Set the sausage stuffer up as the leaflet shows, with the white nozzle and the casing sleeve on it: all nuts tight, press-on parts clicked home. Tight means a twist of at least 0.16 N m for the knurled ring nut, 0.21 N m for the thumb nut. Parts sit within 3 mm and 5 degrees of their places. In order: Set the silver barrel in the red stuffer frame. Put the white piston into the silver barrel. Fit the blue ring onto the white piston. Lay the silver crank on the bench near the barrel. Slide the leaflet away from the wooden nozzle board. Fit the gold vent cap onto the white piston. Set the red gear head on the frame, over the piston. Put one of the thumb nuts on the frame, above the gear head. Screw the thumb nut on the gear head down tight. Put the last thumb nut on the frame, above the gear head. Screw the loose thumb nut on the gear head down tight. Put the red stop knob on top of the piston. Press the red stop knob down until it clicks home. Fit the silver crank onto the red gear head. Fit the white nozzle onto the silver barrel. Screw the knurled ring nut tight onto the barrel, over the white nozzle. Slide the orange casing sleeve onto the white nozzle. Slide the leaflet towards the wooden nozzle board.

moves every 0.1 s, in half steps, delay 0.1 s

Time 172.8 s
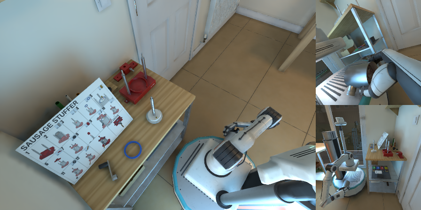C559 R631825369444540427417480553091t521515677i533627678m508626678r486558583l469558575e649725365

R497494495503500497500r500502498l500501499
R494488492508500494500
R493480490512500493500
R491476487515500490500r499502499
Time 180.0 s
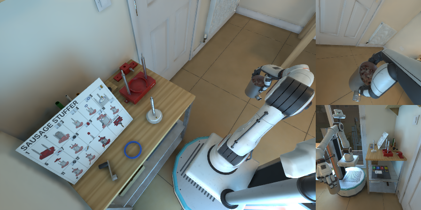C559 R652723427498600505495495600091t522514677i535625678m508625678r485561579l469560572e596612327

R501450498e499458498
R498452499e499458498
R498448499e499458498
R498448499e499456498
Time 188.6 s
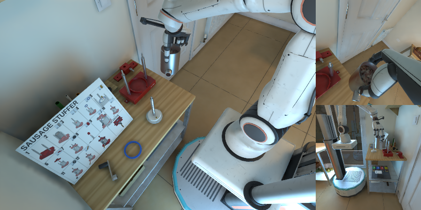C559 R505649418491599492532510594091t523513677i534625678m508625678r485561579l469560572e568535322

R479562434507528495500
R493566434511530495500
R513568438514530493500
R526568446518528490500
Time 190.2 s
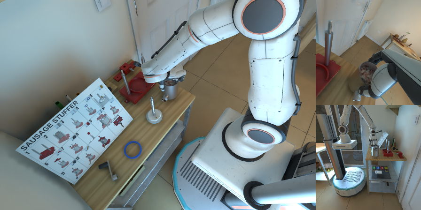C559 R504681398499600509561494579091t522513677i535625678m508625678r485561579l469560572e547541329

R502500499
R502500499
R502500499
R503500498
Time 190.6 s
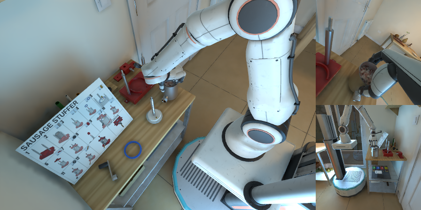C559 R504683398499600509561494579091t522513677i535625678m508625678r485561579l469560572e545542330

R502500499
R502500499
R503500501
R502504499
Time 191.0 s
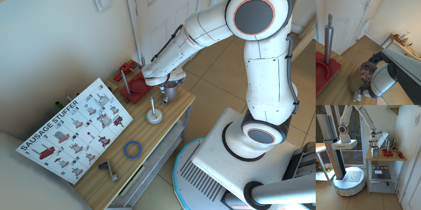C559 R504685398499600509561494579091t522514677i535625678m508625678r485561579l469560572e544543331

R502490499
hold
hold
hold
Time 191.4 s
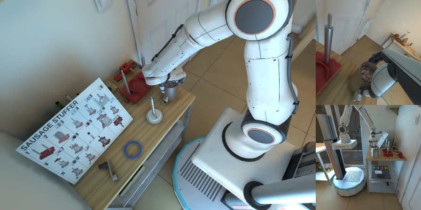C559 R505685399498600508561494579090t521514677i535625678m508626678r485561579l469560572e545543331

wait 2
R502500499t503544492i497478499m501477496
R502502499t501515499i499492500m500492499
R501502497t500499500i501500500m500500501
R501504497t500498500i500501500m500501500
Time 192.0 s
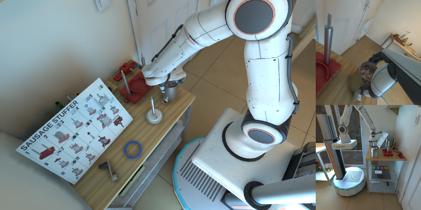C559 R505685399498600509561494579092t521514677i535626678m508627678r485561579l469560572e544543331

Rt500498500i500501500
Rt501498500m500501500
Rt501495500i500504501m500504500r500499502l500499502
Rt500489499i499511500m501510499l500500504
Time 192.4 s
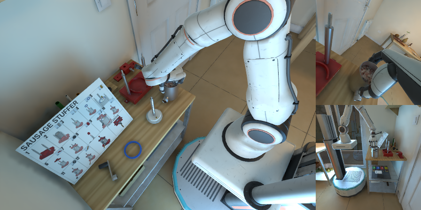C559 R504685399498600509561494579097t521511677i535629678m508630678r485561579l469560572e544543331

Rt500486499i498514499m501515499r500497508l501498505
Rt500491500i499508500m501508500r500498506l502497508
Rt500497500i499500500m501500500
Ri500495500m500495500r500500503l501498504
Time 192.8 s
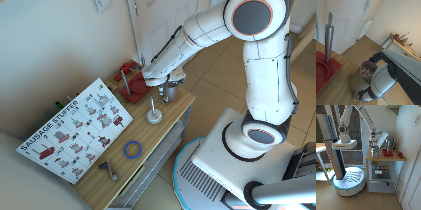C559 R504686398499600509561494579125t521497676i534644678m509644678r486558586l469557579e544543331

Rt500501500i500495500m500495500r500500503l500500502
Ri500496500m500496500r500500503l501500502
R502500499i500496500m500496500r500500503l501500502
R503500498m500497500r500500503
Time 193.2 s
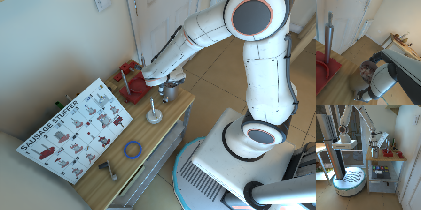C559 R504686398499600509561494579118t521498676i533637678m509638678r486558590l469556583e544543331

Rm500498500
Rr500500502
hold
hold
R500498500496500498500
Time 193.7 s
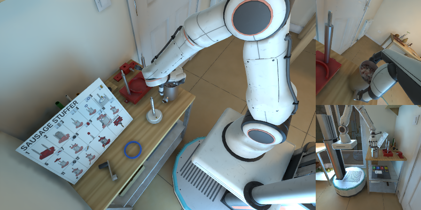C559 R505686398499600509561494579115t521498676i533634678m509635678r486558594l470555585e544543331

R498498501493500493500
R498496504488498489500
R498496504485496486500
R496496505484496484500
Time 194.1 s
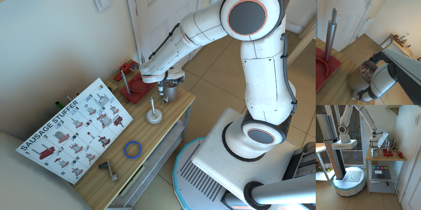C559 R504686398505600502560496580115t521498676i533634678m509635678r486558594l470555585e543544332

R496498505484496484500
R497496507483496485500
R498496504483498485500
R498498504488498489500
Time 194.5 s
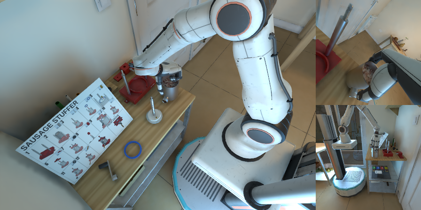C559 R504685399517598490557499582115t521498676i533634678m509635678r486558594l470555585e539547336

R498498504492498491500
hold
R502498499499498498500
hold
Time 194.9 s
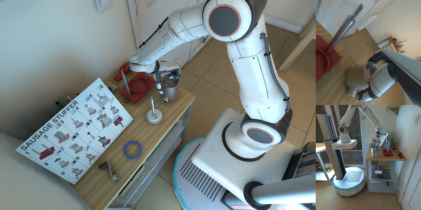C559 R504685399522596484556500583115t521498676i533634678m509635678r486558594l470555585e536549338

hold
Rt500505500i500497500m500497500
Rt500507500i500495500m500495500
Rt500507500i500495500m500495500
Rt500507500i500495500m500495500
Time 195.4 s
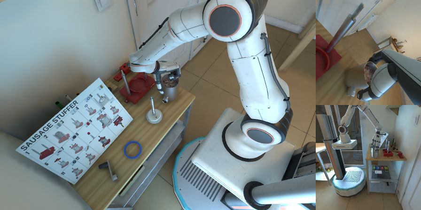C559 R504685399523596485556500583108t521502676i533631678m509632678r486558594l470555585e536549338

Rt500506500i501500500m500500501
Rt500506500i500501500m500501500
Rt500506500
Rt500505500
